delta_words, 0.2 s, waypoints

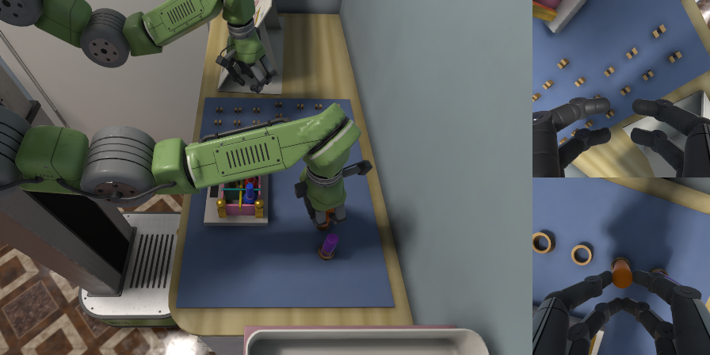R 130 600 319, 13 99 4, 32 0 -95, 18, tips 18 -16 146, 18 19 146, -18 6 146, -18 -5 146. L -22 571 676, 14 99 0, -76 11 64, 21, tips 18 18 130, 18 -19 131, -18 -19 131, -18 19 131. Base. Camera 1570, 2 83 55, 100 -2 0

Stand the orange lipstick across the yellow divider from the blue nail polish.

R left 1 up 16 away 1 close 15t500510496i500485494m500484491r500516491 L right 0 open 1t500500500i500500500m500500500r500500500 B500500500
